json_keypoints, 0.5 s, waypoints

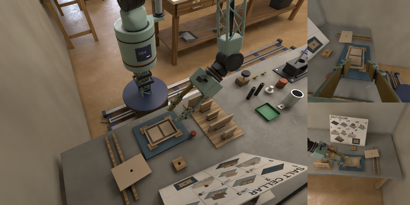R 737 -82 891, 2 -77 -64, -100 -1 -2, 64. Camera 1120 -336 1575, -57 21 -79, 43 90 -7
{"arm": {"points": [733.8, 10.0, 967.8, 778.6, -81.2, 891.5, 694.9, -82.5, 889.8]}}

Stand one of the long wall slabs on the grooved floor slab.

{"arm": {"points": [688.8, 193.1, 996.1, 717.7, 103.9, 916.3, 661.6, 103.6, 915.9]}}
